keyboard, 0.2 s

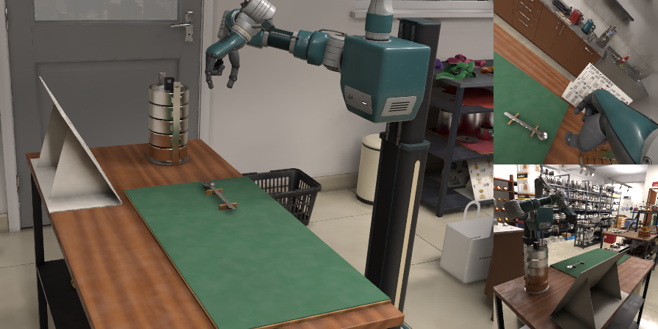R -48 414 1759, -2 100 -2, -91 -3 -42, 24, tips 14 20 124, 15 74 125, 6 43 75, -10 41 66, -21 39 60. Base. Camera 737, 2 34 94, 100 -5 0

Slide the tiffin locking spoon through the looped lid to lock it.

> z35 thumb -1 -21 0 index 4 18 0 middle -1 21 38
